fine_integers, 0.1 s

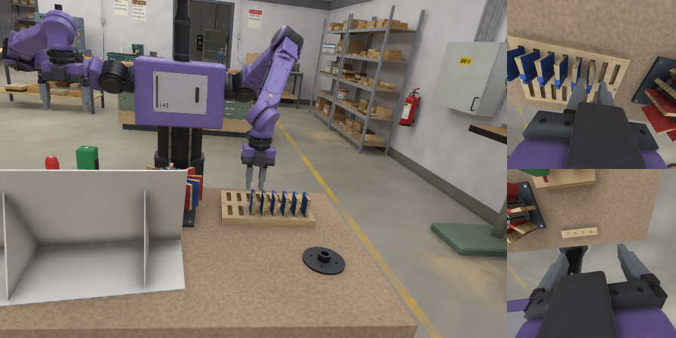R 369 -317 289, 0 0 -100, 0 -100 0, 94. L 521 230 119, -1 -1 -100, -7 -100 1, 27. Base. Camera 1401 20 515, -91 21 -36, 18 98 10
36949,-31712,28936,-31404,-30,-50,9400,52082,23037,11884,31324,-1169,-218,2702,0,0,0

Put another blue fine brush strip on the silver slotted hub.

36960,-31769,28907,-31407,-34,-42,9400,52068,23164,8472,31368,-1168,-187,2702,3,-7,0
